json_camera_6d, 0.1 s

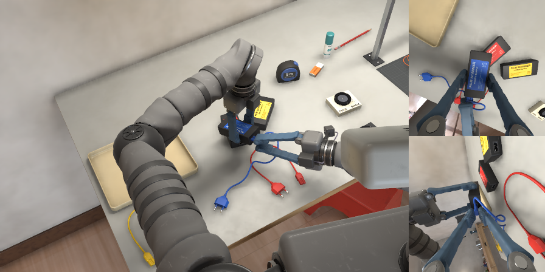R 147 18 1147, -87 -13 47, 24 72 65, 8. L 101 -18 1194, 5 62 78, 63 -63 46, 49. Camera 1010, -7 -63 -78
{"right": {"position": [0.147, 0.018, 1.147], "rotation": [0.419, -0.686, 0.595, 0.244, 0.716, 0.654], "gripper": 0.008}, "left": {"position": [0.101, -0.018, 1.194], "rotation": [-0.775, -0.467, 0.426, 0.630, -0.628, 0.457], "gripper": 0.049}}

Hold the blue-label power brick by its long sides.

{"right": {"position": [0.144, 0.018, 1.149], "rotation": [0.419, -0.685, 0.596, 0.244, 0.717, 0.653], "gripper": 0.000}, "left": {"position": [0.102, -0.018, 1.193], "rotation": [-0.776, -0.466, 0.425, 0.629, -0.628, 0.458], "gripper": 0.032}}
